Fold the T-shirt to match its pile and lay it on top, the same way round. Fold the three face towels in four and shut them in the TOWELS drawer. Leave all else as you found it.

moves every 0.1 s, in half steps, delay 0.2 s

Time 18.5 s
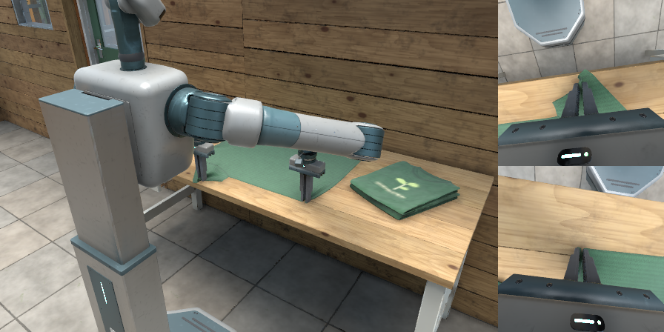C528 R548709575501600500421500561005e573612499 L444709622501600500420501561005e366622651

R491504502498500501500
R490504503
hold
hold
hold
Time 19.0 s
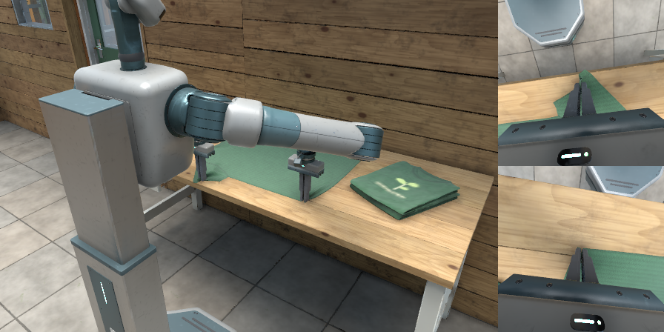C528 R547709576501600500421500561005e573612500 L444709622500600501420500561005e367622651

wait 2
R497494500500500503500 L500482503496500501500
R497484500497500505500 L501462504494500502500
R498474501 L505444509493500504500
R500468503494500505500 L506436510494500505500
R503466503494500505500 L509434514494500505500
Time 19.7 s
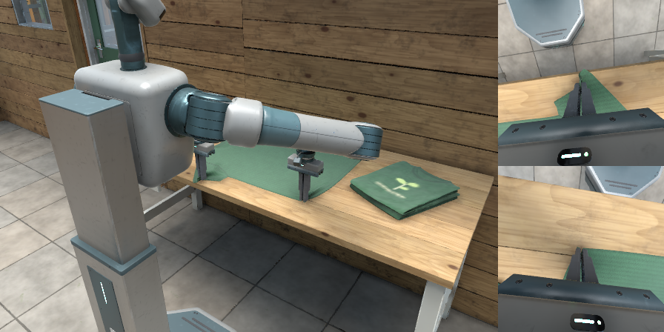C528 R547708576499600499421500561004e573612500 L444706623500600499420500561004e366620652

R505466506492500506500 L511434517494500505500
R508468509492500506500 L517438520492500506500
R509470511492500506500 L518440524492500506500
R509470514491500505500 L522444529492500506500
R510472515491500505500 L522446529491500508500
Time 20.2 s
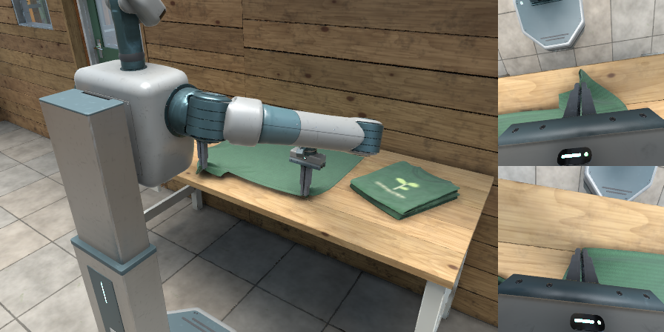C528 R548702577495600495421499561004e573609502 L447693626496600494420500561004e369613654

R510472515491500505500 L524448532491500508500
R512474514492500506500 L527452535491500508500
R513476515492500506500 L529454538492500506500
R513478518492500506500 L529458538492500506500e539474506
R514478520492500506500 L532460541494500505500e539470506
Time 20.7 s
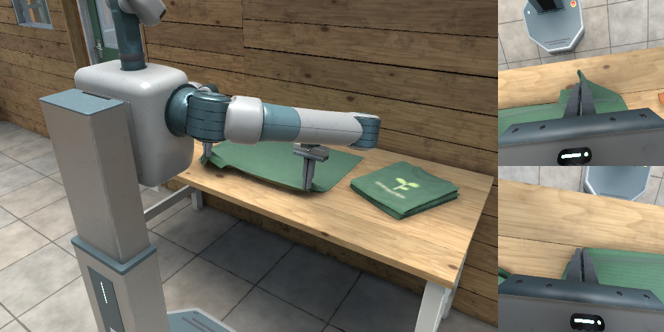C528 R550696580491599489421500561004e573607507 L452683633491599488420500561004e375608656

R514480520494500505500 L532464541494500505500e542476504
R514480520494500505500 L534466544494500505500
R515484518493500504500 L533468545494500505500
R517486520493500504500 L534472547495500504500
R516488523493500504500 L534476547495500504500
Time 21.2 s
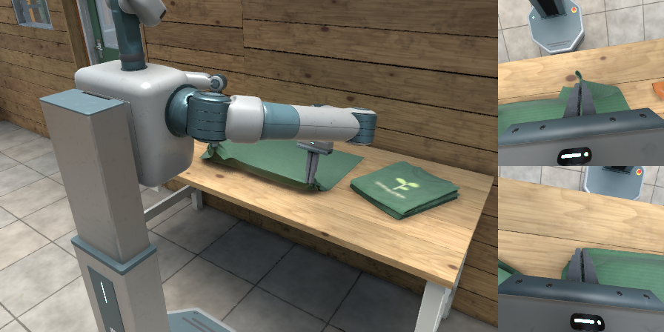C528 R553693584487598484421499561004e571605513 L458676641487598483420500561004e383603657

R516488523494500505500 L536480549495500504500
R516488523494500505500 L537482550494500505500
R516490523495500504500 L538484549494500505500
R518492521495498504500 L538486549495500504500
R516494523494498502500 L538490549495500504500
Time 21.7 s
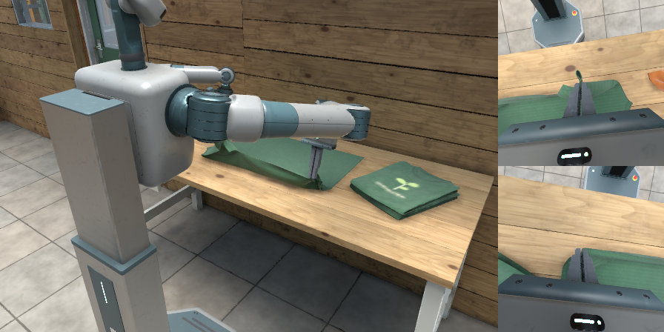C528 R557691589483596479421499561004e568605520 L466672651484596478420500561004e393601656

R517494520494500502500 L534492547495500504500
R510494515 L525494533
R506496508498500501500 L513496518
hold
hold
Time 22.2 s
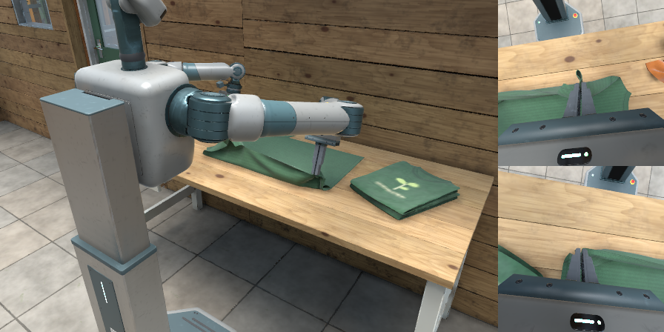C528 R560690593481595476421500561004e565605526 L473670660481595475420500560004e403600654

hold
hold
hold
hold
L499498498
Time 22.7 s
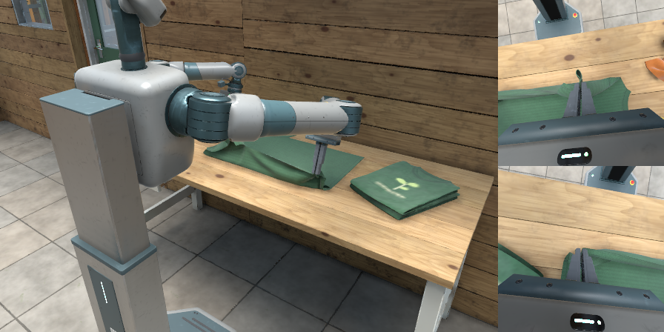C528 R561690594481595476420500560004e565605527 L473670661481595475420500561004e403600654

hold
hold
hold
hold
hold
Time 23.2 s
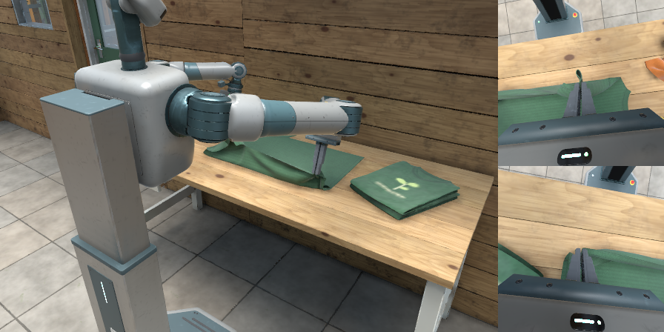C528 R561690594481595476420500560004e565605527 L473670661481595475420500561004e403600654

hold
hold
R497498497
R496498495e498494510 L496498495 B501500500
R494498492e499494508 L495498494 B503500500
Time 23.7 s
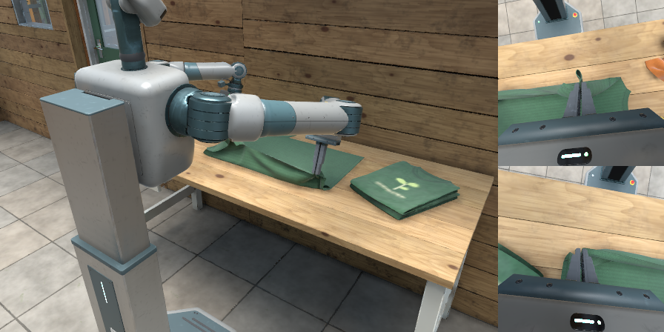C528 R561690594481595476420500560004e565605527 L473670661481595475420500561004e403600654

R492498491e500498503 L492498491 B504500500
R491498489 L491498489 B505500500
R488498486 L488498486 B506500500
R486496483 L487498482 B508500500
R485498482 L486498480 B509500500
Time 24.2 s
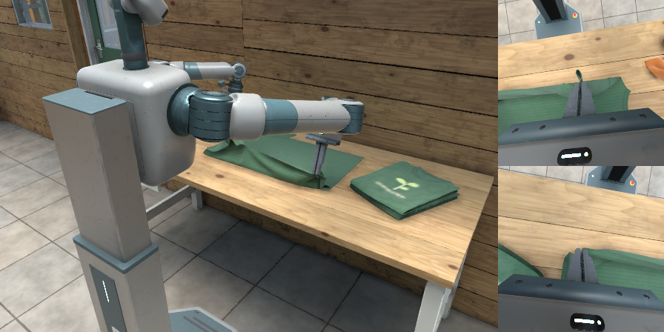C528 R561690594481595476420500561004e568604527 L473670661481595475420500561004e403600656

R485498479 L485500479e487498503 B510500500
R482500476498500501500 L481500477 B511500500
R481498474 L479498476 B512500500
R478498471 L478496474 B512500500
R477498470 L478498471 B513500500
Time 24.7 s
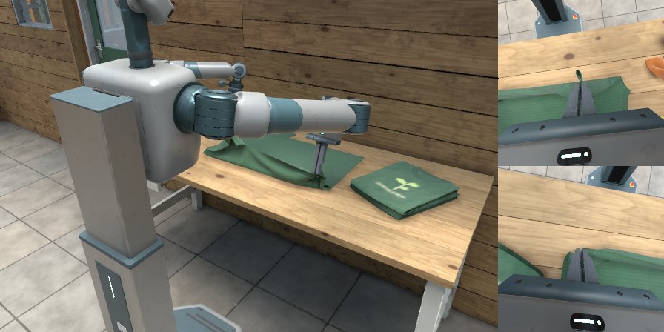C528 R561690594481595476420500560004e573605528 L474671661481595475420500561004e402600661

R476498468 L476498468 B514500500
R474498469 L475498467 B515500500
R475498467 L473498465 B516500499
R473498465 L472498463 B516500499
R472498464e509496474 L472498464 B516500500
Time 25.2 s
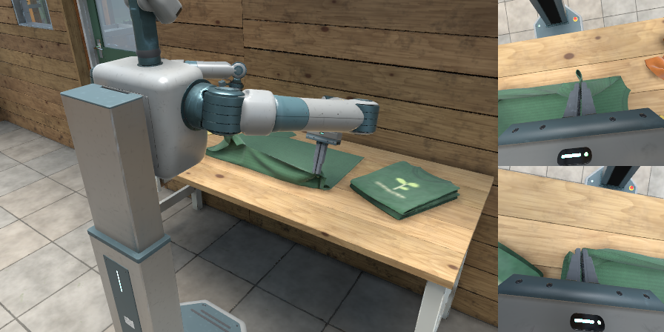C528 R561690594481595475420500561004e580605528 L474670662481595476420500561004e402601668

R471496462 L471498462 B517500500
R469496460 L471496462 B517500500
R471498462 L471498462 B517500500
R471498462 L471498462 B517500500
R471498462 L471498462 B517500500
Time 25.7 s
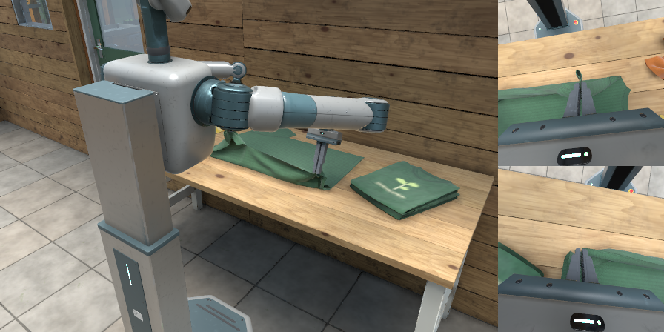C528 R561690594481595475420500561004e587605529 L474670662481595476420500561004e401602676

R471498462 L471498462 B517500500
R471498462 L471498462 B517500500
R471498462 L471498462e480498501 B517500500
R472498464 L472498464 B516500500
R472498464 L472498464 B516500500
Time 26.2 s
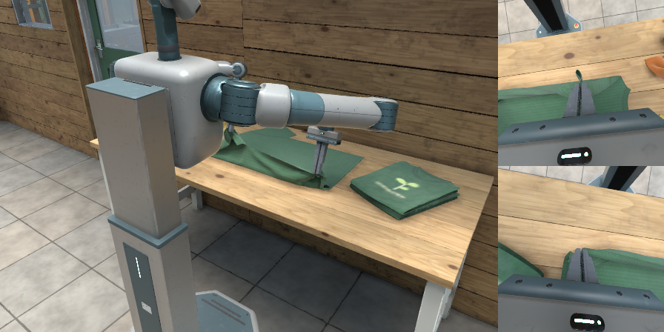C528 R561690594481595476420500561004e594605530 L474670662481595476420500561004e402602684

R473498465 L473498465 B515500500
R474498467 L474498467 B514500500
R476498468 L476498468 B513500499
R477498470 L477498470 B513500499
R478498471 L478498471 B512500500
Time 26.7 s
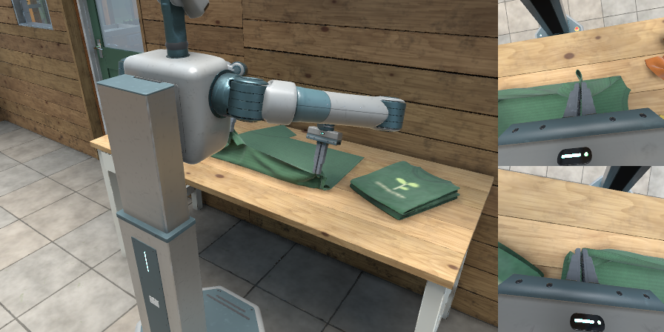C528 R561690594481595475420500561004e600605532 L474670662481595475421500561004e402602690

R481498474 L481498474 B511500500
R481498477 L481498477 B510500500
R482498479e502496493 L483498477 B509500500
R485498482 L485498482 B508500500
R487498482 L487498482 B507500500
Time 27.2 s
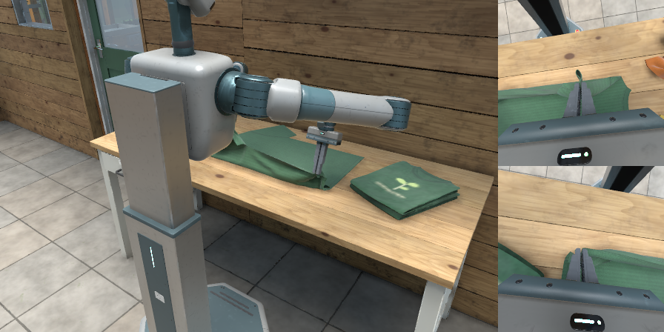C528 R561690594481595475420500561004e604605533 L474670661481595475421500561004e403603695

R490498485 L488498486 B506500500
R491498486 L490498488 B504500500
R492498491 L492498491 B503500500
L494498492
hold
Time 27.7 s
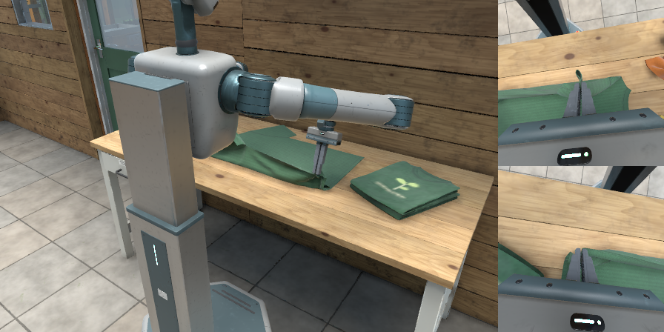C528 R561690593481595475421500561004e606605534 L474670661481595475421500561004e404603697

hold
hold
R499498498
hold
hold
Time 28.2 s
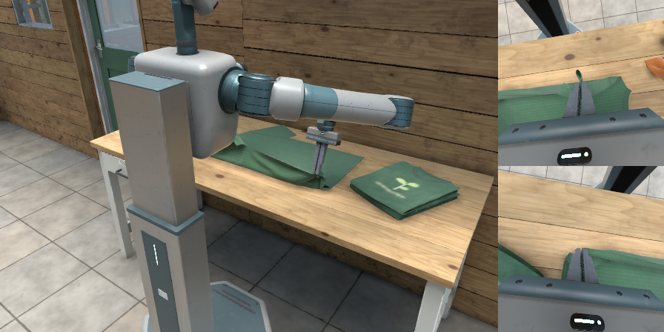C528 R561690593481595475421500561004e606605534 L474670661481595475421500561004e404603697

hold
hold
R505494506497500503500 L512498514498500501500
R512490514494500505500 L523498530497500503500
R517488520491500505500 L535498544495500504500
R519490523490500506500 L540498550
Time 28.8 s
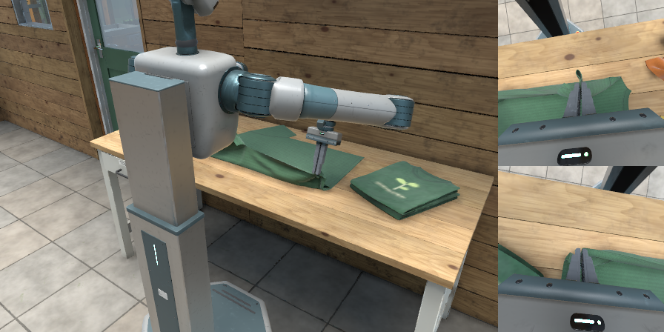C528 R561689594480595475421499561004e606605535 L474670662481595475421500561004e405603697

R519492523490498506500 L540498550497498503500
R518494524490498506500 L540498550497498503500
R517498523491500508500 L538504549495500504500
R517502523491500508500 L538510549495500504500
R518506521491500508500 L537518547
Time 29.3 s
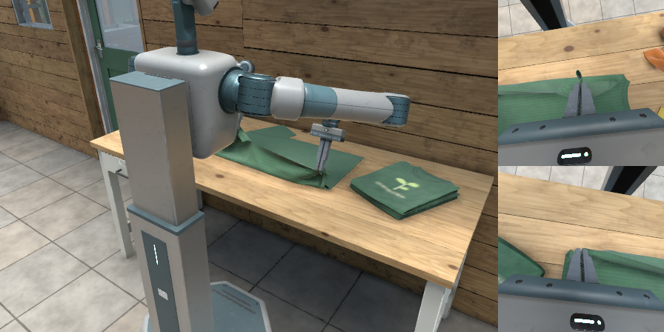C528 R565688598476592468420500560004e605605541 L482670672478593471420500560004e413603697

R515510521490500506500 L534524547497500503500
R515512521491500505500 L533528545497500503500
R515514521491500505500 L532532544497500503500
R515514521491500505500 L531534542497500503500
R514516520491500508500 L532536541497500503500
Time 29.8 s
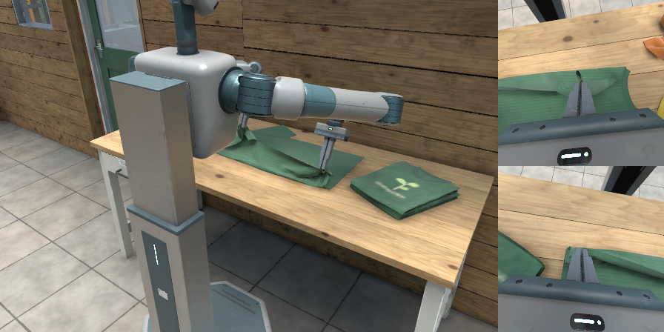C528 R569690603471588462420500560004e602607548 L490675681476592468420500560004e422605695

R513518518491500508500 L529540541
R514518517491500508500 L529542538498500501500
R513520515490500506500 L525546536498500501500
R510522515488500508500 L523548533e560518481
R510524515488498508500 L522552529e558520479
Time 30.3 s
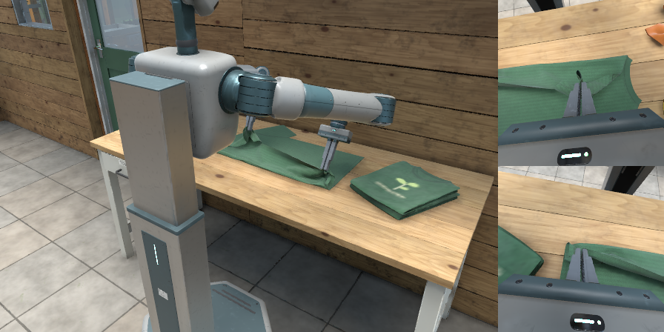C528 R572694607466583456420500561004e599611556 L496683690474590465420500560004e432609692

R509526514488498508500 L520556527e557520478
R509526511488500508500 L517558523
R506526508486500509500 L514560520
R505528506488500510500 L510562515
R502526506488500510500 L508560512
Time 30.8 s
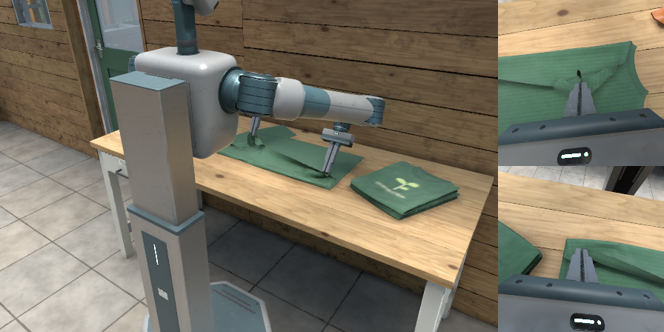C528 R574699610462577449420500560004e593616566 L501694696474590464420500560004e441613688

R500520503491500508500 L504544507
hold
hold
hold
hold
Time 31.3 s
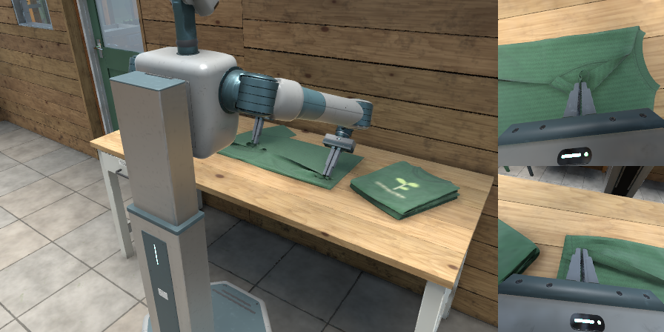C528 R575703611457571444420499561004e588620572 L502703698474590465420500560005e446617685

hold
R498490494 L492480491498500501500
R494482490497500500500 L486462480
R490474485 L480446473
R486472483497500503500 L474440469497500503500
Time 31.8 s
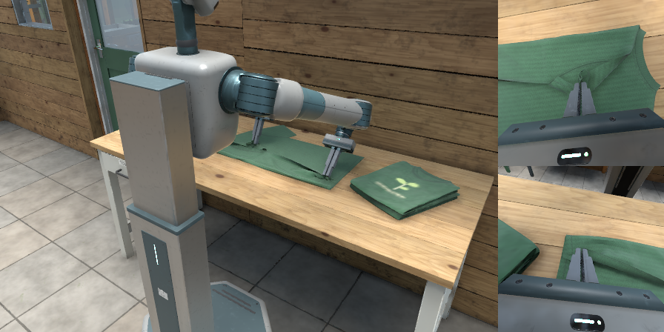C528 R575703611457571444420500560004e588620571 L502702697474590465420500560004e444617686

R485472482497500503500e509486495 L473440465
R483474480 L472442464
R485476479497500503500 L471444462497500503500
R483476477497500503500 L469446461497500503500e469480516
R483476477 L468448459495500504500e472480513
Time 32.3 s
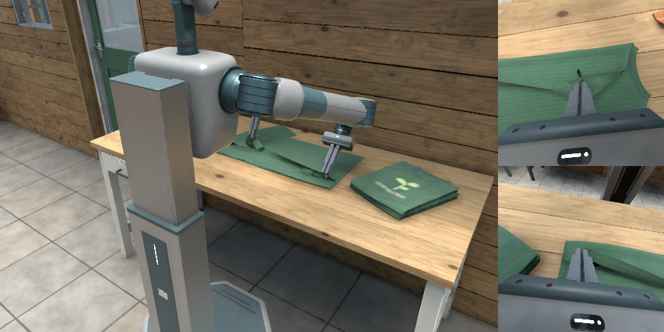C528 R572698608457569443420500560004e591617568 L497691691473589464420500560004e435613691

R483476477497500503500e509486492 L467450457494500505500e473480512
R483478477497500503500e509482495 L465452456
R482478476497500503500e510480499 L466454453494500505500
R482480476497500503500 L463456453
R481480474497500503500 L463458453493500504500
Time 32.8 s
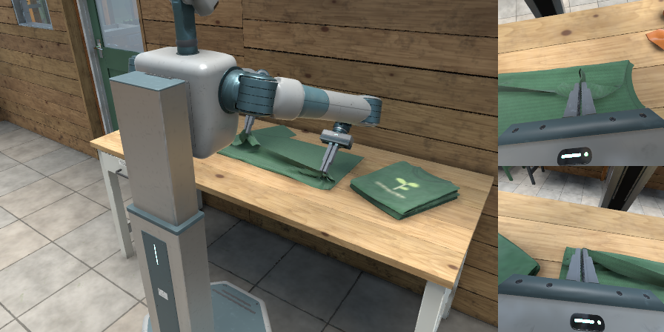C528 R569694604456568441420500560004e594614565 L491681683471588462420499560004e427608694

R481482474497500503500 L462460451493500504500e472476510
R479482476497500503500 L463462450493500504500e478466511
R480486473495500504500 L460466450494500505500
R480488473495500504500 L459470445492500506500
R477492470494500505500 L458476444492500506500
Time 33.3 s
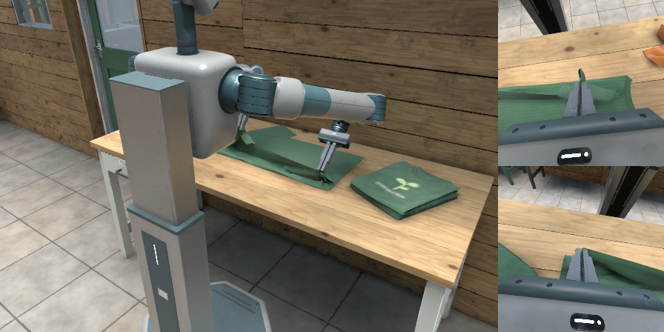C528 R566690599455566440420500560004e597612561 L484674674469586459420500560004e420604696

R477494470494500505500 L457482442491500508500
R477496470490500506500e497508500 L458488447486500509500
R480498473488500508500e495504510 L463494453483500511500
R487502485488500508500e490502522 L481508477483500511500
R499508498491500508500e484502534 L503522503488500510500
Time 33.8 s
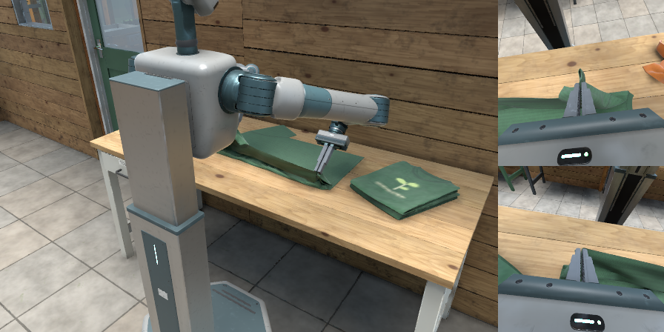C528 R562689594453561437420500560004e597613559 L476670663465581454420500560004e415604696

R506512508492500506500 L518534524489500509500e550512491
R510514512 L526540533492500506500e556500492
R512514514497500503500 L528540536494500505500e560502491
R510514515497500503500 L529542538495500504500e559512487
R510514515497500503500 L528542536495500504500e560520484
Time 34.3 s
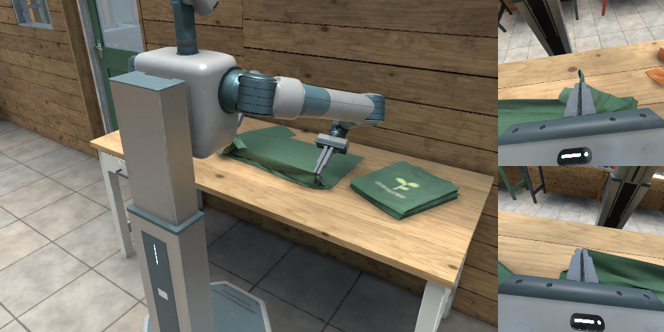C528 R562691594450555433420500560004e594614564 L478675665459574447420500560004e423606695

R510514515496500501500e474512540 L527544538495500504500
R510514515496500501500e472510544 L525546536
R512516514e472508544 L527548535497500503500
R512516514498498501500e471512540 L526548533
R512518514 L526550533497500503500
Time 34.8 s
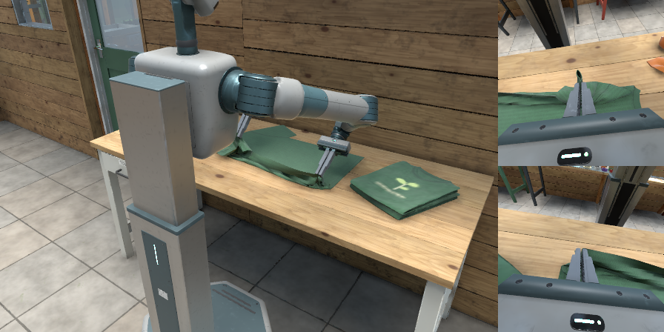C528 R564695597449552432420500561004e590616570 L483684673457571444420500560004e434611692

R509518514498498501500 L524550532
R510518512498500501500 L524552532497502503500
R510518512 L523552530
R509516511498500501500 L520550527500502503500
R504510507 L513534518
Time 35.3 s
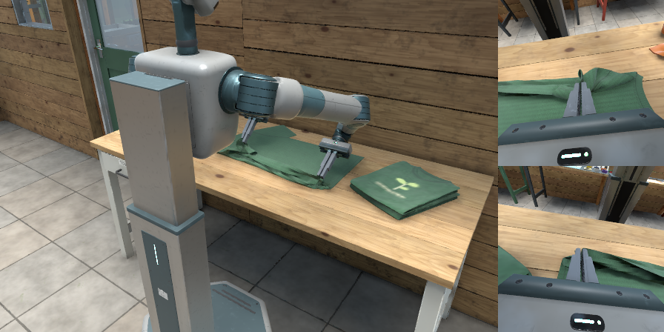C528 R567699600448551431420500560004e585619576 L489694680456569442420500560004e448617685

L506518510501500502500
R499502498 L500506503
hold
hold
hold
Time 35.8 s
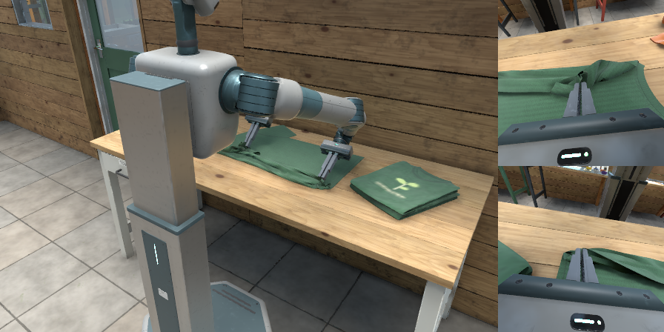C528 R568701602448550431420500560004e583621579 L492700684455568442420499560004e456621679

hold
hold
L496496495
hold
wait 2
R499488498503500497500 L495478494502500496500
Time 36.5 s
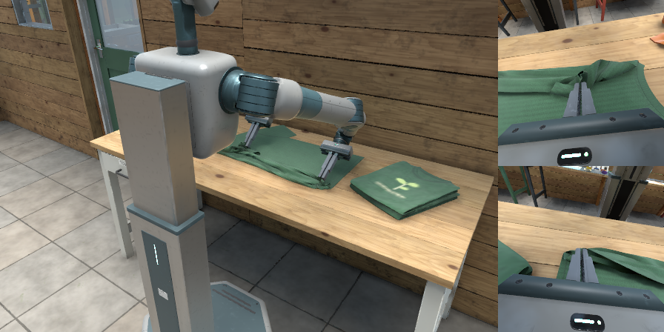C528 R568701602448550431420500560004e583621579 L491700684455568442420499560004e455621680

R497480500506500495500 L494458492503500495500
R497474500508500494500 L491440492506500495500
R495472497509502492500 L488434489506500495500
R496472495509502492500 L486432486506500495500e449456535
R496472495510502494500 L486434483505500493500e449454533
